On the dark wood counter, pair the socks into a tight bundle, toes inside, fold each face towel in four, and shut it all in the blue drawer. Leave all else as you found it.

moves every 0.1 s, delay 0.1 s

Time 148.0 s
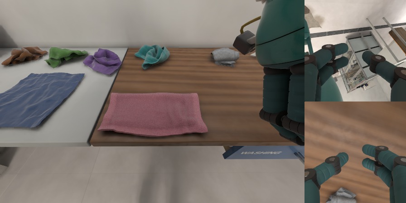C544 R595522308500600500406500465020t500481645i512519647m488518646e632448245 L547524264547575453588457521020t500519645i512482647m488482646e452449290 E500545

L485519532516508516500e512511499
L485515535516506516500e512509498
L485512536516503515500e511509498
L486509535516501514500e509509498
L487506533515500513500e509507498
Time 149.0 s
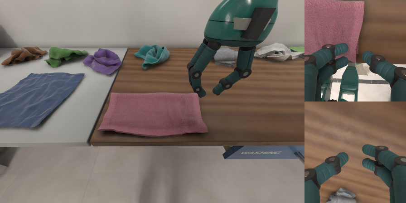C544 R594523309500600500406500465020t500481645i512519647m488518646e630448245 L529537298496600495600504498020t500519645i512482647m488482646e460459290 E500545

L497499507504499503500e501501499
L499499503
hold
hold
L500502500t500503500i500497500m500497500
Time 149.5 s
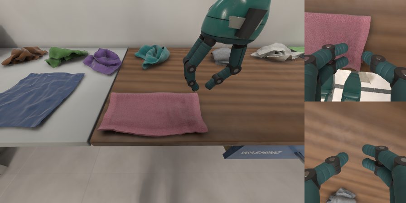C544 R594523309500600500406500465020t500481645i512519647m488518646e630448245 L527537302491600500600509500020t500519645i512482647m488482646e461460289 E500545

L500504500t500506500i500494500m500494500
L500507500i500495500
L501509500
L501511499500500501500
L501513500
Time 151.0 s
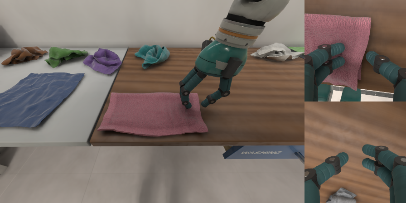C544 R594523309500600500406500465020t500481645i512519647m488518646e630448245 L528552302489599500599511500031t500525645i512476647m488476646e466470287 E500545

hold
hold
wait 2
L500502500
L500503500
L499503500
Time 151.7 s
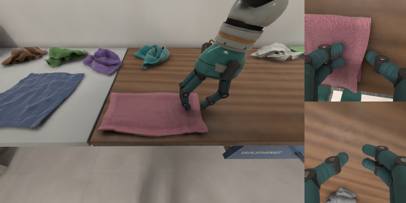C544 R594523309500600500406500465020t500481645i512519647m488518646e630448245 L528554302488599500599512500031t500525645i512476647m488476646e467471287 E500545

L499502500
L500503500
L500503500i500499500
hold
Lm500499501
Lt500501501
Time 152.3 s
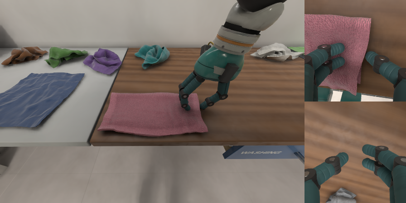C544 R594523309500600500406500465020t500481645i512519647m488518646e630448245 L528554302488599500599512500031t500524645i512476646m488476647e467471287 E500545

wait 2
L498502500t500496500i500504500m500505500
L497502500
L496502500t500495500i500504500m500506500
L496502500t500496500i500504500m500506500
L496501500t500496500i500504500m500506500
L497501500t500496501i500504501m500506500
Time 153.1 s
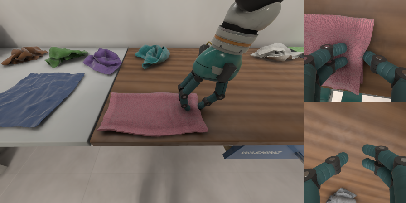C544 R594523309500600500406500465020t500481645i512519647m488518646e630448245 L527554302488599500599512500022t500520645i512480646m488481647e466471287 E500545

L497502500t500496500i500504501m500506500
L497502500t500495500i500504501m500506500
L496502500t500494500i500505500m500506500
L497502500i500505500m500506500
L497502500t500494500i500505500m500506500
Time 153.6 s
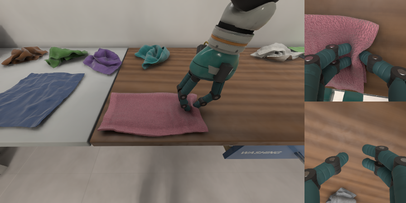C544 R594523309500600500406500465020t500481645i512519647m488518646e630448245 L525554302488599500599512500008t500514646i512488646m488488647e464470288 E500545

L496502500t500493499i500505500m500506499
Lt500498499i500505500m500507499
L498502500i500506499m500502499
Li500507499
hold
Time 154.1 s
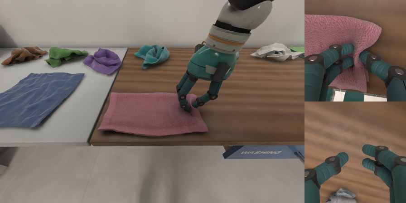C544 R594523309500600500406500465020t500481645i512519647m488518646e630448245 L524554302488599500599512500006t500515647i512491647m488491648e463470288 E500545

Lt500494498i500503499m500504499
Lt500489495i500507496m500508497
Lt500484493i500510495m500511495
Lt500483493i500511495m500512495
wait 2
L500498500500500499500
L499495500500500497500
L498491500500500495500
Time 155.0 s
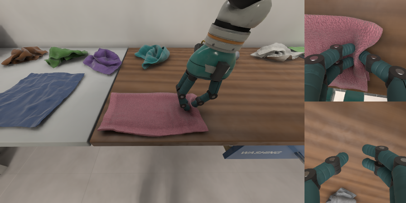C544 R594523309500600500406500465020t500481645i512519647m488518646e630448245 L524553302489599500599511500004t500513646i512492647m488492647e462470289 E500545

L497486500500500494500
L495482500500500493500
L493481500500500493500
L493481501500500492500
L492482501500500492500
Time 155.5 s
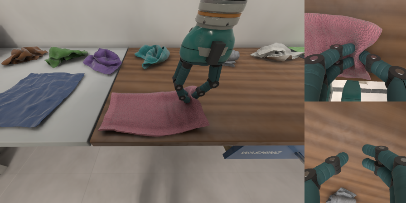C544 R594523309500600500406500465020t500481645i512519647m488518646e630448245 L522545302501600500600499501004t500513646i512492647m488492647e452465291 E500545

L490483500500500492500
L488484500500501492500
L487485500500501492500
L485487500499500492500
L485488500499500492500
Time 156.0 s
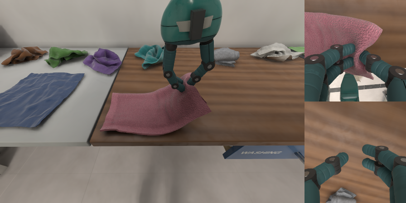C544 R594523309500600500406500465020t500481645i512519647m488518646e630448245 L516536302516599501599484500004t500514646i512492647m488493647e436461292 E500545

L486490500500500494500
L488493500500500495500
L489494500499500496500
L492496500499500497500
L495498500500500498500
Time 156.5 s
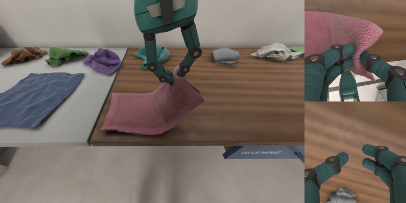C544 R594523309500600500406500465020t500481645i512519647m488518646e630448245 L509531302527596500596473500003t500514647i512493646m488493646e421460290 E500545

L497499500
hold
hold
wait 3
L501500500
hold
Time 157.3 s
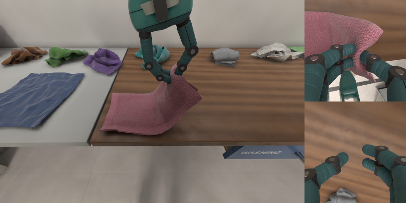C544 R594523309500600500406500465020t500481645i512519647m488518646e630448245 L509531302527596500596473500003t500514647i512493646m488493646e420460290 E500545

hold
hold
L497500500500500498500
L493499500500500496500
L489498500500500495500
L485497500500500493500
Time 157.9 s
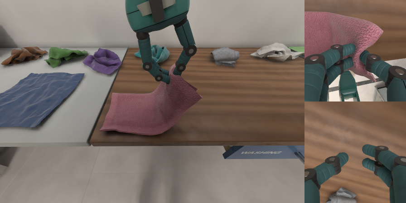C544 R594523309500600500406500465020t500481645i512519647m488518646e630448245 L507531302530595500595470500003t500514647i512493646m488493646e417461289 E500545

L481497500500500491500
L478498500500500490500
L478499500500500489500
L478501500500500489500
L478503500500501490500
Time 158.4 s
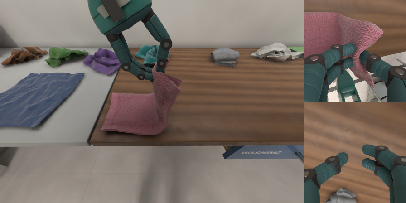C544 R594523309500600500406500465020t500481645i512519647m488518646e630448245 L498529302545589501589455501003t500514647i512493646m488494646e400464282 E500545

L478505500500501490500
L479507500499500490500e473507479
L479510500499500491500
L480512500500500491500
L481513500500500491500
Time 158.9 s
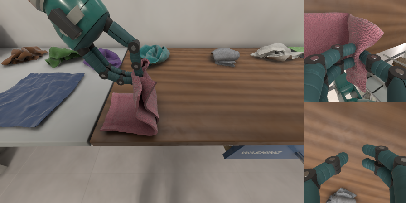C544 R594523309500600500406500465020t500481645i512519647m488518646e630448245 L486532302561579500579439500003t500514647i512493646m488494646e385469271 E500545

L483514500500500491500
L485515499500500490500
L487515500500500491500
L490514500500500493500
L492512500500501494500
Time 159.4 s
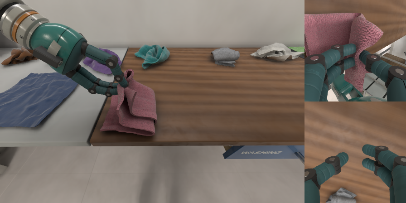C544 R594523309500600500406500465020t500481645i512519647m488518646e630448245 L478539302574568501568426501003t500514647i512493646m488494646e376477260 E500545

L494511500500500495500
L496509500500500496500
L498505499
L499503499500500499500
L500501500
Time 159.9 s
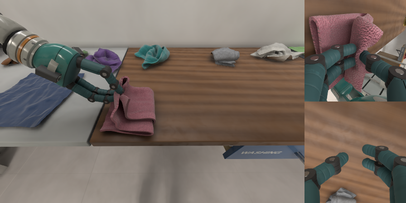C544 R594523309500600500406500465020t500481645i512519647m488518646e630448245 L475544301579562500562421500003t500514647i512493646m488494646e375484256 E500545

hold
hold
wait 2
L499501500
L498503500
L497505499
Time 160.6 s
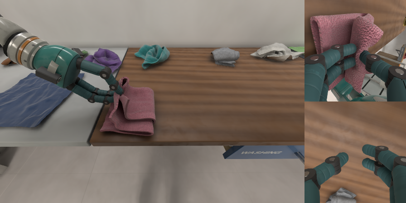C544 R594523309500600500406500465020t500481645i512519647m488518646e630448245 L474545302579561501561421500003t500514647i512493646m488494646e375484255 E500545

L496507499500500499500
L495508500
L495508499
L496507499
L497506500500501499500
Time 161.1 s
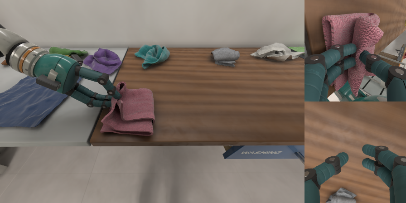C544 R594523309500600500406500465020t500481645i512519647m488518646e630448245 L472549301579561501561421500003t500514647i512493646m488494646e374487253 E500545

L498504500
L498503500
hold
hold
hold
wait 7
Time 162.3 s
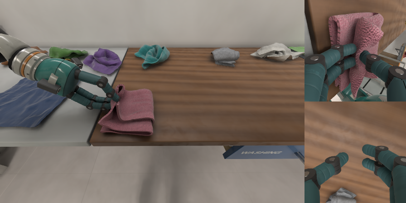C544 R594523309500600500406500465020t500481645i512519647m488518646e630448245 L471550301580560500560420500003t500514647i512493646m488494646e374488253 E500545

L500499500500500501500t500487494i500507497m500507497
L499498500t500495496i500499499m500498499
L499498500500499501500t500503498i500491500m500490500
L499499500t500506499i500488500m500488500
L499498500500500501500t500507500i500489501m500489501
L500498499499500502500i500494501m500494501
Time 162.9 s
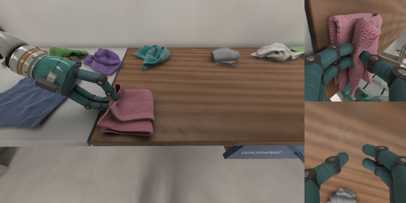C544 R594523309500600500406500465020t500481645i512519647m488518646e630448245 L471549301579561501561421500012t500516645i512487646m488487646e374487253 E500545

L500498499t500502500
L500498500500500501500
Lt500499500
Lm500501500
hold
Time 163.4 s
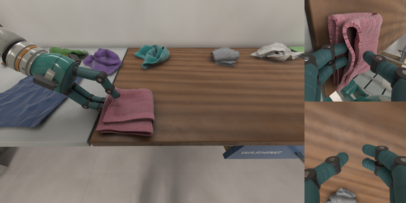C544 R594523309500600500406500465020t500481645i512519647m488518646e630448245 L471548301578563500563422501022t500520645i512481647m488481647e374485254 E500545

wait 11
L496500500500500501500
L493500500500500502500
L489500500500500503500
L485500500500500503500
L484499500500500504500
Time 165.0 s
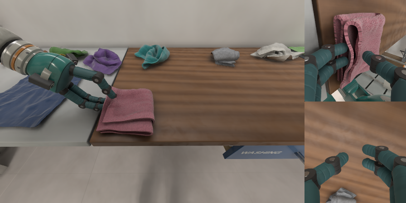C544 R594523309500600500406500465020t500481645i512519647m488518646e630448245 L468549301576565500565424501021t500519645i512481647m488482647e373484253 E500545

L484498500500500506500
L488495501500500509500
L490492502500499512500
L493487503500498514500
L494484504500498515500e505473513
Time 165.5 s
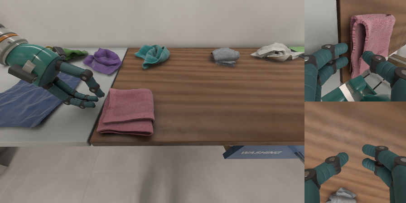C544 R594523309500600500406500465020t500481645i512519647m488518646e630448245 L460547301566575501575434501021t500519645i512481647m488482647e371476253 E500545

L497483505499498515500
L499483506499497514500
L501484507499496513500
L503484509499495512500
L505484511499495512500
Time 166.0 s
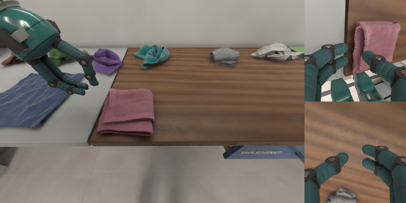C544 R594523309500600500406500465020t500481645i512519647m488518646e630448245 L458537305542591503590458507021t500519645i512481647m488482647e376463262 E500545

L507485512499495512500
L507486511499496511500
L507488511499496509500
L507490510499497507500
L507492508499497506500
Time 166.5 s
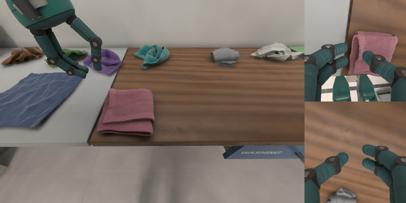C544 R594523309500600500406500465020t500481645i512519647m488518646e630448245 L461531310525597503596475515021t500519645i512481647m488482647e384459270 E500545

L506494505500498505500
L504496504500499503500
L502498502
hold
hold
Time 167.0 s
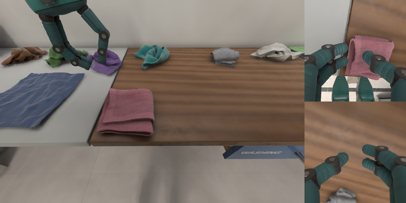C544 R594523309500600500406500465020t500481645i512519647m488518646e630448245 L463528313517598503597482518021t500519645i512481647m488482647e389458275 E500545

L503500504501500501500t500509500i500492500m500491500
L507500508501501502500t500517500i500484500m500483500
L513500513502501502500t500516500i500484500
L517501518504501503500
L520502523505502504500
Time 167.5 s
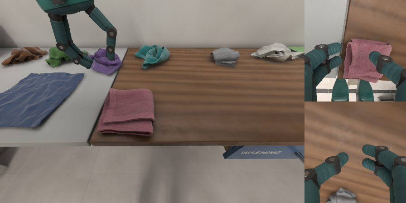C544 R594523309500600500406500465020t500481645i512519647m488518646e630448245 L466528317515599505597484516046t500533645i512469647m488469647e393458278 E500545

L522502526505503505500
L522503527506503505500m500499500
L521504527506502505500
L520505527506502504500
L518505527506503504500
